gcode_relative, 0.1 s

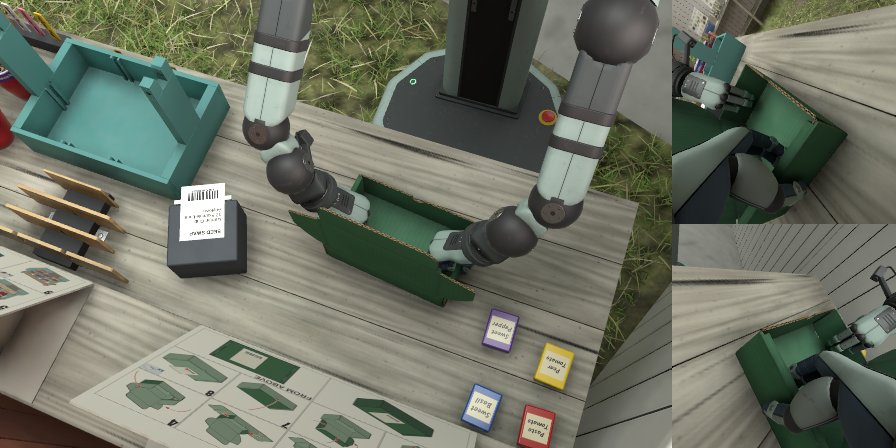R 548 -94 29, 3 -16 -99, -15 97 -17, 5, tips 13 27 104, 20 46 105, 6 43 104, -9 37 47. L 571 104 33, 17 15 -97, 7 98 17, 16, tips 13 -23 104, 20 -52 105, 5 -52 104, -8 -35 49. Base. Camera 920 149 1111, -30 -22 -93, -36 93 -10

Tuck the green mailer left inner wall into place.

T1 G91 G1 X0.0 Y0.0 Z0.0 A0.0 B0.0 C0.0 S0.0
T1 M100 (thumb) -1.2 0.7 -0.9
T1 M100 (middle) -0.4 1.5 0.3
T2 G91 G1 X0.9 Y0.0 Z-1.2 A-1.3 B-2.7 C-0.4 S0.4
